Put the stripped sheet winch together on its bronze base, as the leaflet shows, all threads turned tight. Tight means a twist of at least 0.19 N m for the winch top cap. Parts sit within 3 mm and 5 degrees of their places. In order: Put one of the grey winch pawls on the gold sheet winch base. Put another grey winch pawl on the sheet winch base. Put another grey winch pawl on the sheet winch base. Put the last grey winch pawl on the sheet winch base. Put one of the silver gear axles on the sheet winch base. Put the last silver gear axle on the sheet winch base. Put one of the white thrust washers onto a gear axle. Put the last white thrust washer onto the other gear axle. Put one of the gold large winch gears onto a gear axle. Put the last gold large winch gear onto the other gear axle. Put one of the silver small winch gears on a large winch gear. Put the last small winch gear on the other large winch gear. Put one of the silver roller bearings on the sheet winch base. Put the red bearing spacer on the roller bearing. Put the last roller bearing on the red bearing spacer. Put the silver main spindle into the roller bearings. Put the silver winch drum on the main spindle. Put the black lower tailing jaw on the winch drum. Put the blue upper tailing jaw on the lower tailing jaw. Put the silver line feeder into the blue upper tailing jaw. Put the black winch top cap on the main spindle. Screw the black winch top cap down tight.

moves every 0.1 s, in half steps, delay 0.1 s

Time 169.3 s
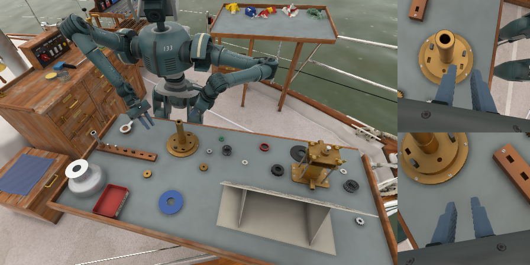C548 R429688430544583465438500421022e368579469 L482660423446583515526500597022e570630458

R402494496500528500503e384532550 L402496482
R392494498502530501500e379540565 L392504480
R391492500502530501500e387544576 L392516480e422516423
R391490500501532503500e398546584 L396530480e421516434
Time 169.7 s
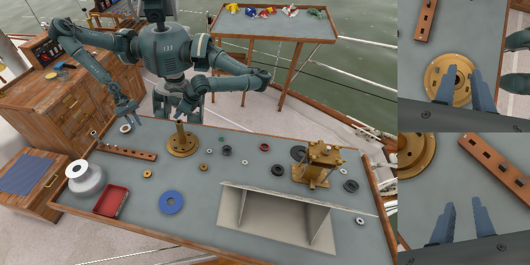C548 R410686429537583458425500434025e346586478 L463660419446583515526499597022e558635442

R392492498499532502500e413548586 L401540480
R393492496500530500500e427550589 L403548479
R391492495500530500500e438552590 L403552479
R394490494500532500500e448556586 L405552480
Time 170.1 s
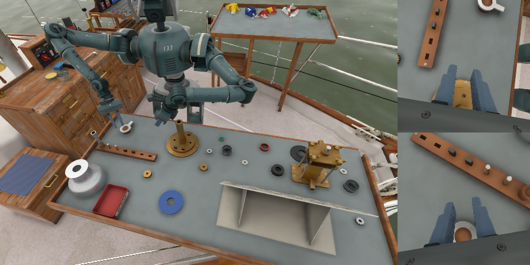C548 R387684429527583450412500453025e327596497 L442667415446583515526499597022e541639429

R394490494500532500500e456564583 L405554480
R392492489502532501500e465568574 L406554478
R394492485502530501500e474568561 L406554478
R404492486499528502500e485554544 L408554479
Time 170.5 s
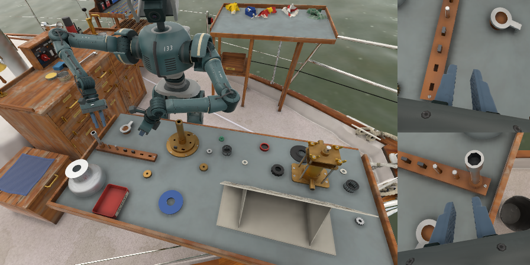C548 R364682427515583446403501475025e317609515 L421678411446583515526499597022e522645423

R419492487499524502500e491534531 L409554477
R451496491500514500500e497518514 L417552479
R482498496500506500500 L428544482
L459524489
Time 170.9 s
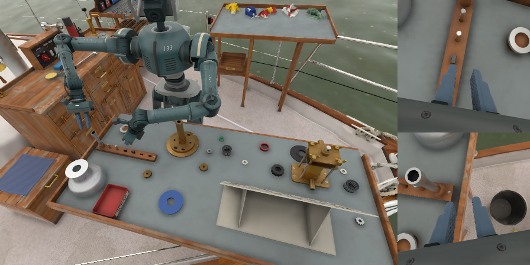C548 R348681425505583445400500491025e315617522 L402689407446583515526499597022e503649421

L487508494
hold
hold
hold
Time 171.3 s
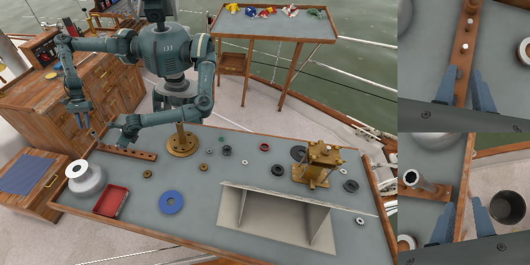C548 R348681425505583444400500492025e315617522 L397692406446583515526499597022e497650422

L500500500
R500500500 Le502488496
Le504468491
Le506450487
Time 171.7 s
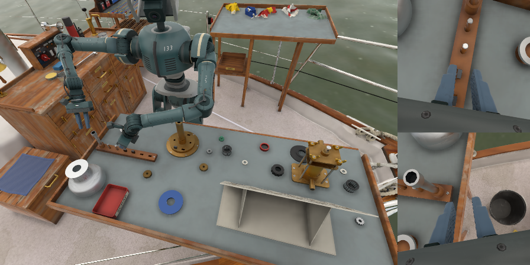C548 R348681425505583444400500492025e315617522 L397692406446583515526500597022e497649422

Le502446487
Le498450490
Le499446493
Le494448495
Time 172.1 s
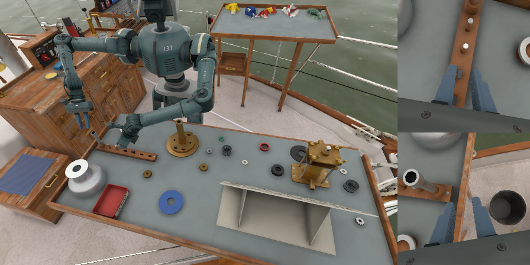C548 R348681425505583444400500492025e315617522 L397692406446583515526500597022e498639419

Le495458497
L500500500
hold
hold
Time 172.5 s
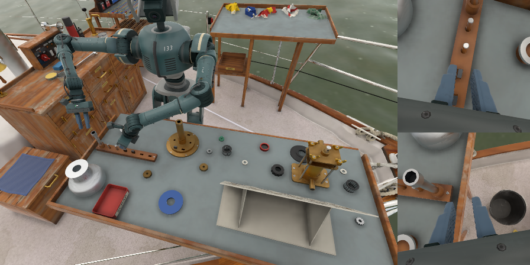C548 R348681425505583444400500492025e315617522 L397692406446583515526500597022e497631418

hold
L491518500
L485536499500498500500
L489540499
L496532498
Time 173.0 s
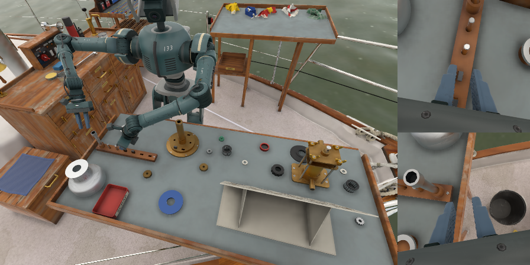C548 R348681425505583444400500492025e315617522 L395696406446583515525499597022e495633419

L500524500
L502520501
hold
hold
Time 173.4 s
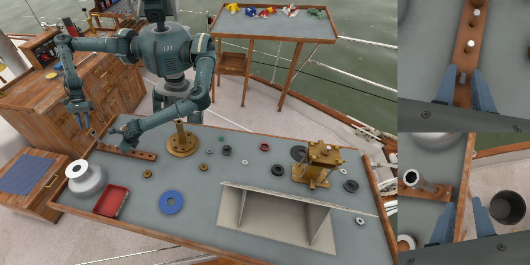C548 R348681425505583444400500492025e315617522 L395701405446583514525499597022e494636419

L500500500
L500500500500500500478
hold
hold
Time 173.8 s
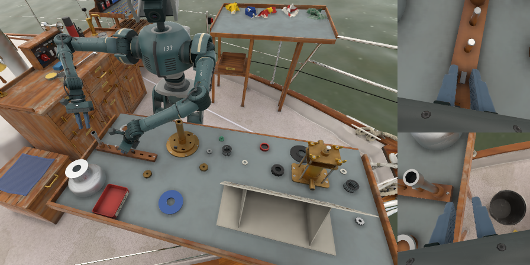C548 R348681425505583444400500492025e315617522 L395702405446583514525500597014e494636419

hold
hold
hold
L500488500
L500468500
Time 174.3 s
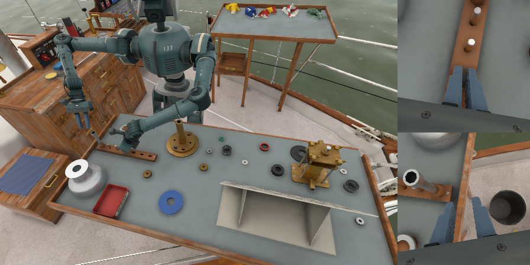C548 R348681425505583444400500492025e315617522 L395702405446583514525499597007e494636419

L507448499
L522436495
L546436492
L574448485500502500500
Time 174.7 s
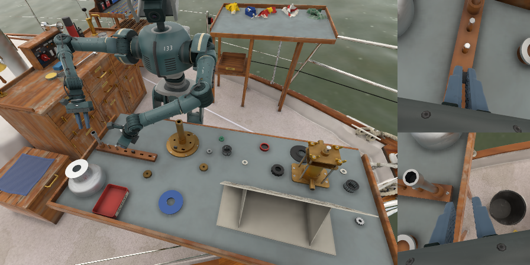C548 R348681425505583444400500492025e315617522 L398691405446583514525500597007e497631418

L594462482e588474503
Re500502500 L603474482
L602480484500502500500
L605486483500504500500
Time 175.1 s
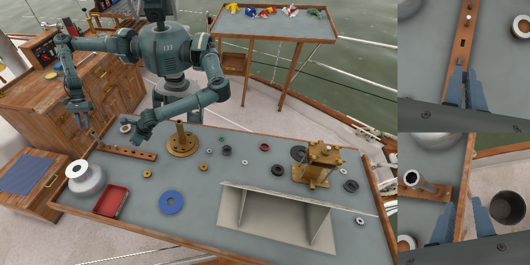C548 R348681425505583444400500492025e315616522 L418683401446583514526500597007e514626419

L605484483e581490525
L607490486503502499500
L606494490
L606498494
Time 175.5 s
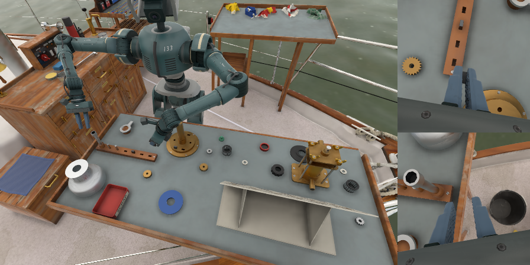C548 R348681425505583444400500492025e315617522 L440680398446583515527500596007e533625424

L603506504
L599518516
L583534526
L558550531500498500500
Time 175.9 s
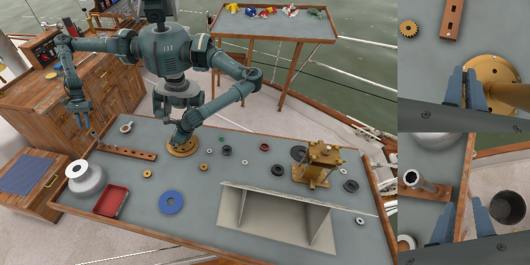C548 R348681425505583444400500492025e315617522 L461683399446583515527500596007e549627433

L533558528
L514556521500498500500
L504540511
L500520504e500500500
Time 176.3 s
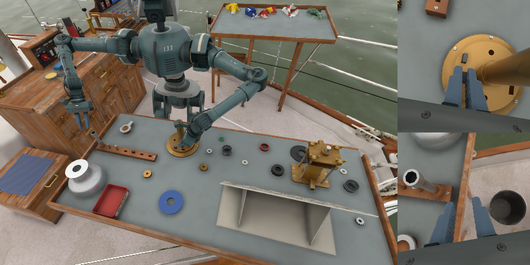C548 R348681425505583444400500492025e315617522 L467694405446583515526500597007e556631439

Le500496500
hold
hold
hold
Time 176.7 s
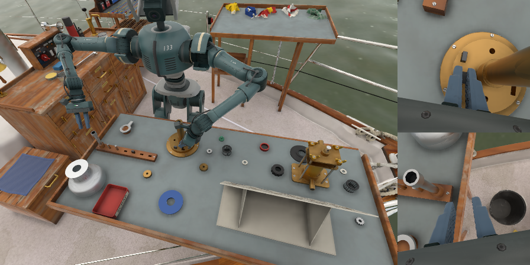C548 R348681425505583444400500492025e315616522 L467695405446583515526500597007e556631439

L503502499
L504506497500498500500
L506510496
L504510497
L503510499
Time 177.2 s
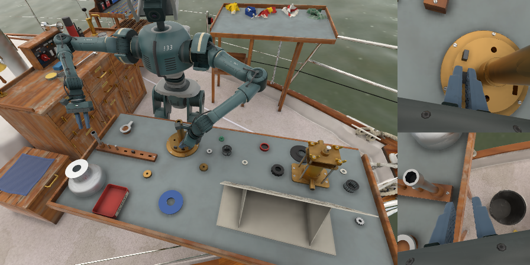C548 R348681425505583444400500492025e315616522 L468697404446583514525500597007e556631440

L499512502
L499512502
L500512500
L500512500
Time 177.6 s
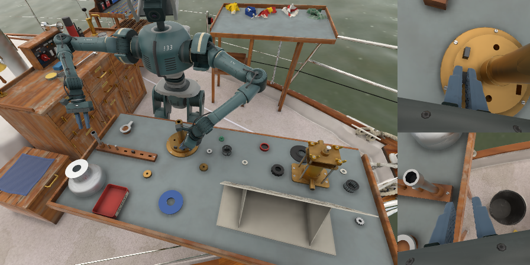C548 R348681425505583444400500492025e315616522 L468699404446583514525500597007e556632440

L500512500
L500510500
L500508500
hold
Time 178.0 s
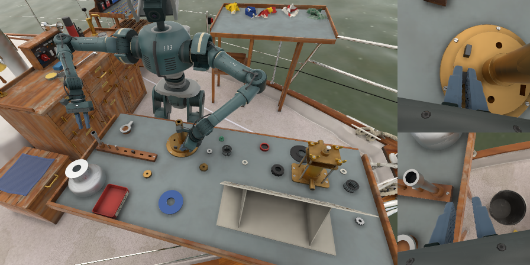C548 R348681425505583444400500492025e315616522 L468701404445583514525500597007e555633439

hold
hold
R498498495498500499500
R498488486492502498500
R497476474485504499500
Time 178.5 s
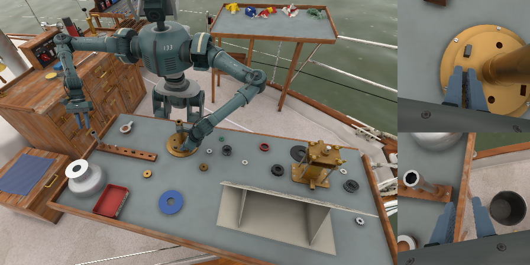C548 R347680424505582443400500492025e315617522 L468701404445583514525500597007e555633439

R496464462479506498500
R495448451471508495500
R499432444464508491500
R503418439459506489500e501490503
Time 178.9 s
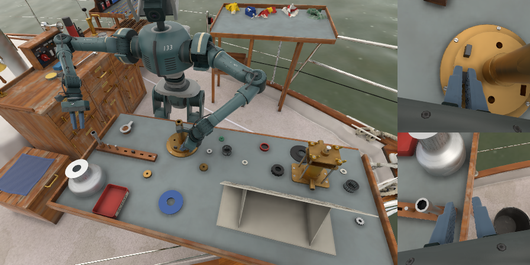C548 R347671416504571430400502496025e315617522 L468701404445583514525500597007e555633439

R510404438453500486500e503488499 Le497494496
R519386440450496484500e501488503
R530374448449490481500e501494498
R543364459448482479500e502492496
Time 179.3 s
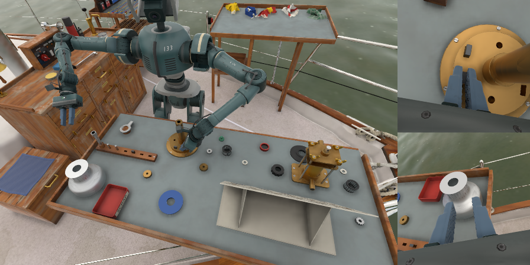C548 R349650403511543410401511494025e315615521 L468701404445583514525500597007e555632439

R555360474453472479500e503490495
R567364491458464481500e504482497
R577374507465458485500
R583396526477452488500e504484496
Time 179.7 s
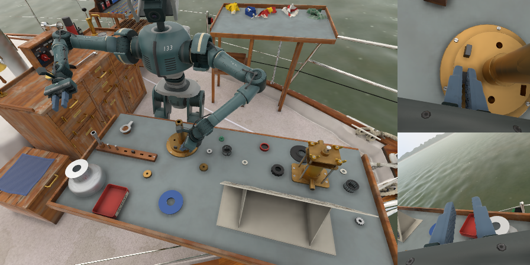C548 R362621399535509407407519468025e316612521 L468701404445583514525500597007e555632439

R582416538488448496500e503484499
R576444549500450504500e504484497
R565472553513454513500e504484496
R549496553523462520500e504486496
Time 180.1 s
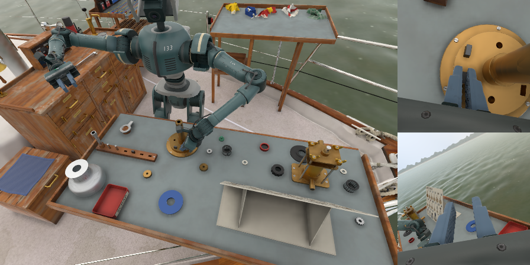C548 R379606408565504424425517436025e317608520 L468701404445583514525500597007e555632439

R530516548531472527500e504482500
R506530541538484532500e505480498
R483536534540496536500e505482498
R461538525541510538500e505484498
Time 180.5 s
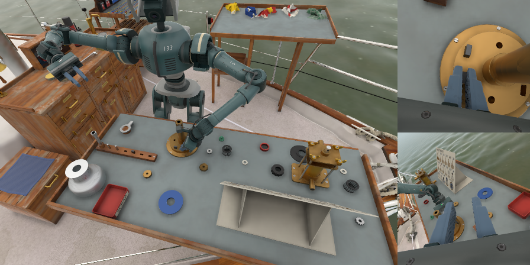C548 R383609418573535441433519428025e318604519 L468701404445583514525500597007e555632439

R446534518539522537500e507480499
R434526512536530536500e505484498
R426516510531536533500e504486500
R422508508525540530500e505486498
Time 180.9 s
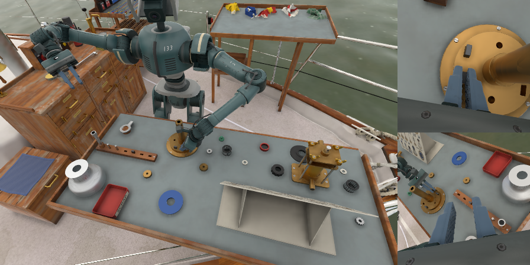C548 R371616422550567445418517446025e319601519 L468701404445583514525500597007e555632439

R422500508519542525500e505486503
R429494507514542522500e505486503
R437490507511538519500e504488500
R448488506508532515500e503492499
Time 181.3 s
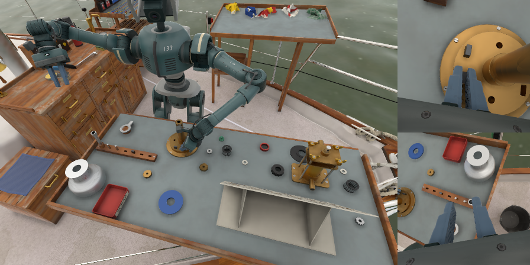C548 R356615424520580444404506474025e320599520 L468701404445583514525500597007e555632439

R460490505504526511500
R473492505503518508500
R485496504
hold
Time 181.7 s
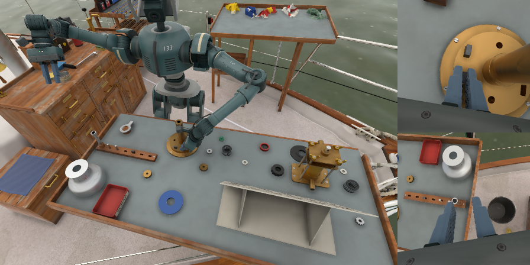C548 R348613425505583444400500491025e320597520 L468701404445583514525500597007e555632439

R500502500500500500500
hold
hold
L500500500
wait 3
L500500500500500500510
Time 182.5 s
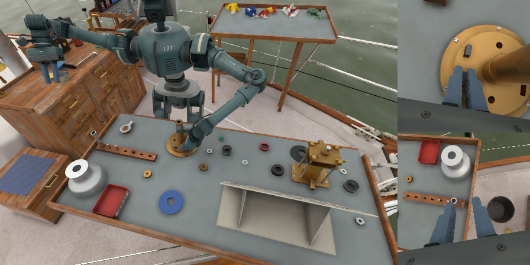C548 R348613425505583444400500491025e320597520 L468701404445583514525500597007e555632439

hold
hold
hold
L501498498
L498482495
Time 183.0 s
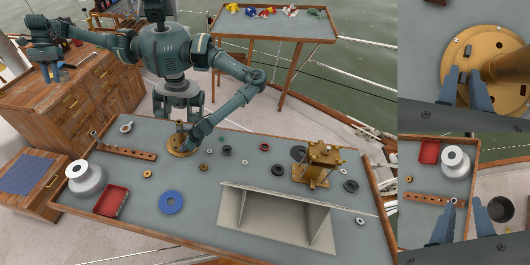C548 R348613425505583444400500491025e320597520 L468701404445583514525500597017e555632439

L493464488
L482458469500502500500
R498500499 L469466451500502500503
L448476452500502500500
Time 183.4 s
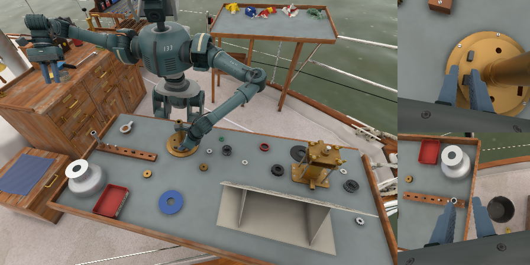C548 R348613425505583444400500491025e320597520 L467695401446583514525500597017e554630438

L431486464500502500500
L417494483
L405496498e431492459
L402498509e431490464
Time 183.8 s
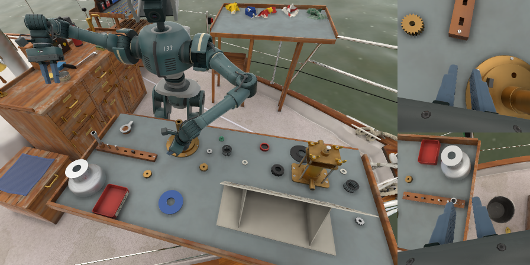C548 R348613425505583444400500491025e320597520 L453692393446583515527500596020e542630429

L403498516498500499503e432496471
L403500519e430502474
L403500519500498500500e429498476
L405504520e425500481
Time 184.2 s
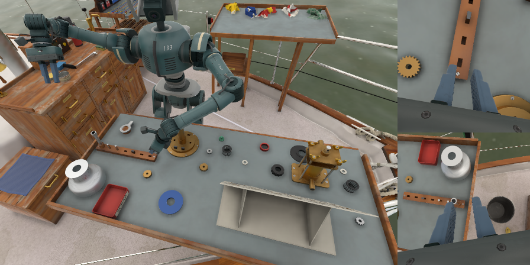C548 R348613425505583444400500491025e320596520 L432691396446583515527500596023e527629422

L406498518e426498483
L413496517
L429504518
L457496510499498502500
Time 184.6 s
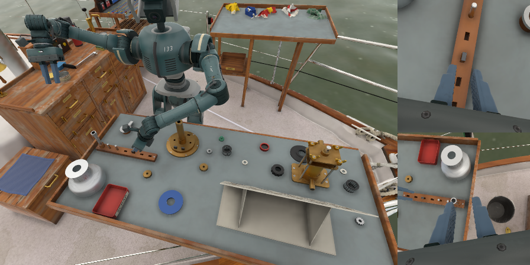C548 R347614425505583445400500491025e321598520 L413692401447583515526499596023e511630418

L487500503
hold
hold
L492520503
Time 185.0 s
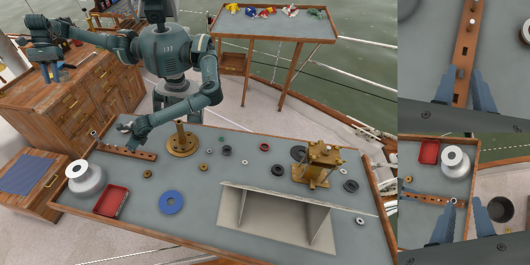C548 R348613425505583444400500491025e321597520 L408692402446583515525500597023e506629418

L485538504
L489544504
L496534500
L500524500
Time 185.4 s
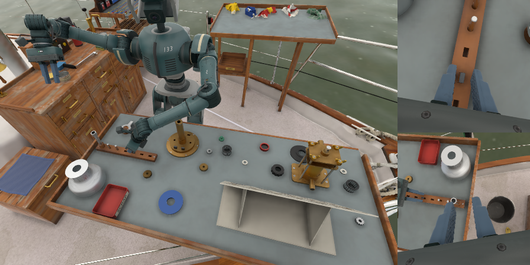C548 R347613425505583444400500491025e321597520 L406698402446583515526499597023e504633418

L500518500
L500510500
hold
L502500501500498500500
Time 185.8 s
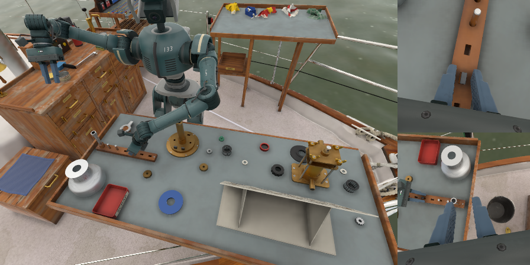C548 R347613425505583444400500491025e321597520 L405702402446583515525500597023e503635418

L502500501500498500477
hold
hold
hold
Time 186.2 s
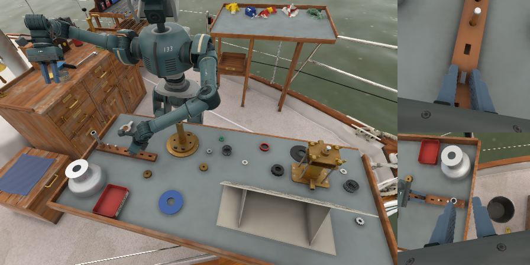C548 R348613425505583444400500491025e321597520 L406702403446583514525500597014e503635418

hold
hold
L500488500
L500468500
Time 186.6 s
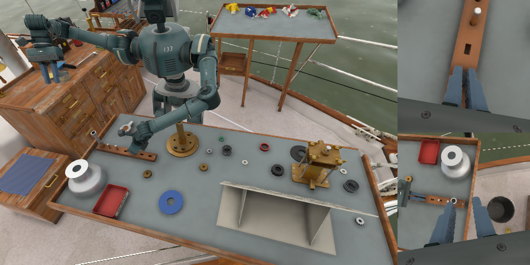C548 R348613425505583444400500491025e321597520 L406702402446583514525500597007e504635418

L509448504
L525434517
L547432532
L564438543
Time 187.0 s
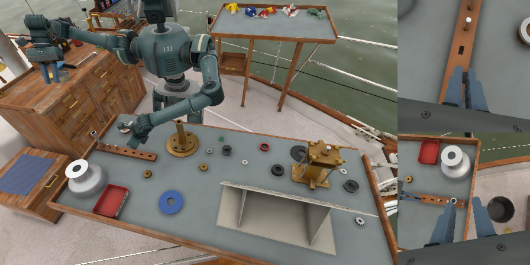C548 R347613425505583444400500491025e321597520 L409690405446583514524500597007e507629418

L574448550
L579454552e586458525
L582456554e585462531
L582458554
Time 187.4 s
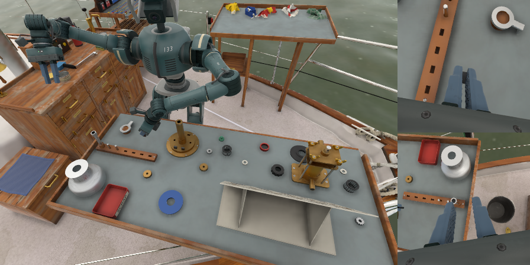C548 R347613425505583444400500491025e321598520 L425679415445583514524500597007e524620422

L584464555501498498500
L587470554
L590480553
L591492550
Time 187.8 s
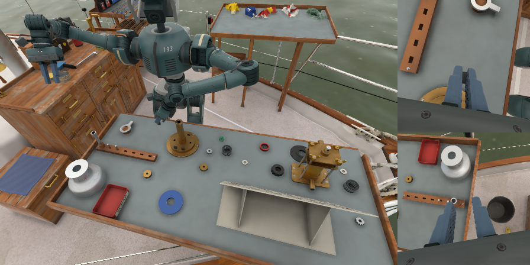C548 R347613425505583444400500491025e321598520 L443672426446583513523500597007e543616431

L596508541
L599524531
L594542513
L588558494
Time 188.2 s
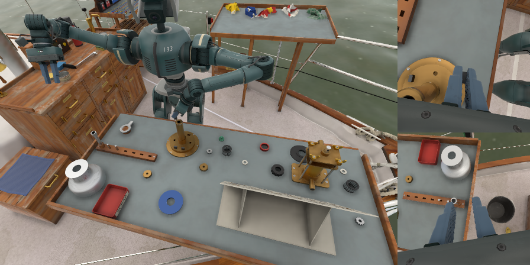C548 R348613425505583444400500491025e321598520 L463674434445583513523500597007e562621446

L565566481500502500500
L540574473
L517572475500502500500
L504562482e489506477
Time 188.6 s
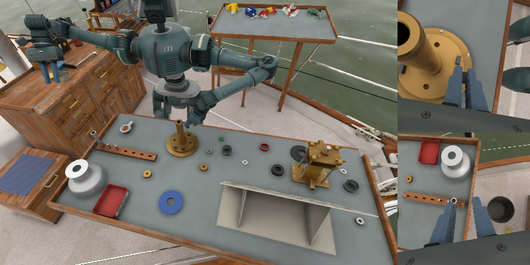C548 R348613425505583444400500491025e321598520 L474689430445583514524500597007e570627457

L500542491e491502482
hold
L498504499
hold
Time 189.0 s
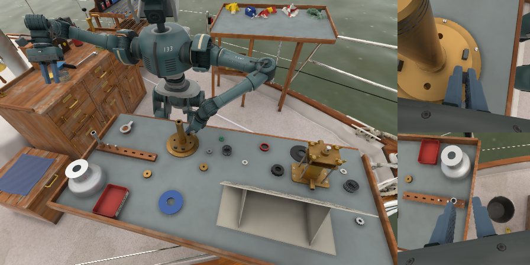C548 R347613425505583444400500491025e321598520 L474696428445583514525500597007e568628454

L500500500
L500502500
L500506500
L498510499
L500512500
